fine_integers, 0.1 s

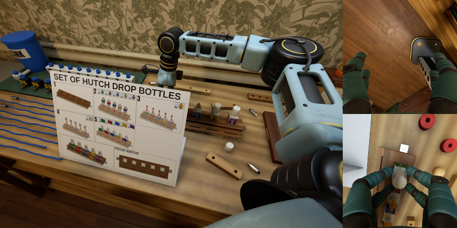R 543 -255 103, 6 12 -99, 86 -51 -1, 20, tips 18 -18 131, 19 18 131, -19 18 131, -19 -18 131. L 328 404 242, 0 0 -100, 0 -100 0, 112, tips 19 66 131, 19 -66 131, -19 -66 131, -19 66 131. Base. Head -30 48. Camera 121 -39 518, 58 -34 -74, -51 -86 0
54299,-25497,10275,-26607,-15181,-1710,2021,1831,-1846,13128,1857,1795,13083,-1857,1753,13109,-1857,-1810,13119,32818,40357,24176,31392,3,-29,11170,1857,6607,13106,1857,-6614,13101,-1857,-6613,13101,-1857,6608,13104,0,0,0,-5309,8295

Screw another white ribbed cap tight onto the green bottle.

54380,-25593,10154,-19451,-21623,-2850,2037,1803,-1900,13089,1857,1816,13087,-1857,1787,13119,-1857,-1792,13124,32842,40330,24177,31404,1,-33,11170,1857,6607,13106,1857,-6614,13101,-1857,-6613,13102,-1857,6608,13104,-8,-2,2,-5303,8295
